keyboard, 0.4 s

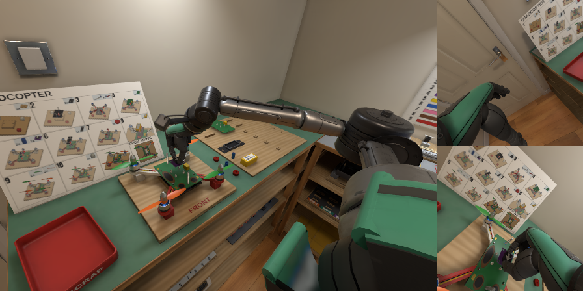R -92 327 441, 0 100 -1, -69 1 72, 6, tips 15 32 124, 15 62 125, 7 44 66, -9 40 58, -21 40 53. L -464 218 -37, -1 100 1, 71 1 -71, 96, tips 15 12 123, 21 -106 124, 4 -106 125, -13 -107 122, -28 -104 102. Base. Head -46 26. Camera 1304, 5 52 85, 99 -10 0

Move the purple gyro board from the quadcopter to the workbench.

R> r4 x6 middle 0 1 -1 ring -1 1 -1 little 0 0 -1
